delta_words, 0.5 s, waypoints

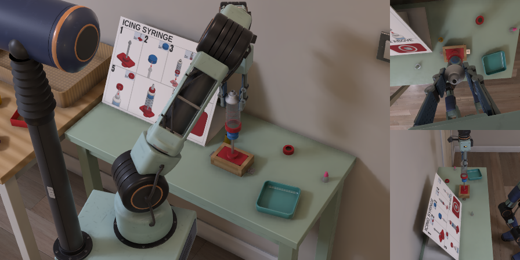R 66 1164 1412, 0 100 0, 92 0 -40, 41. Base. Camera 2191, -2 67 74, 100 3 0

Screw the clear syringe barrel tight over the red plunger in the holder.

R left 2 down 52 tipaway 0 close 39 B500500500
